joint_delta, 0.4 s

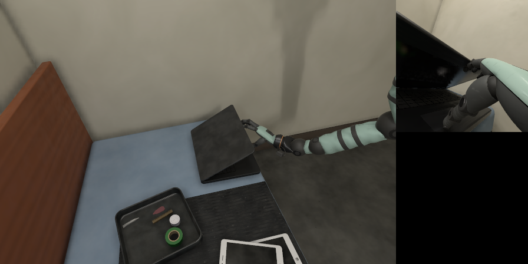R joints -2 -13 73 9 30 25, 454 0 67, 82 14 -56, 57 -34 75, 96, tips 18 -4 125, 27 116 116, 5 129 110, -17 117 111, -41 106 99. Torso joints 16. Base. Camera 246 802 828, 38 -66 -65, -90 -42 -9

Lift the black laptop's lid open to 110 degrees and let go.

R480502479523517511500t496449460i503524479m500505495r498516491l496519483 B500500500
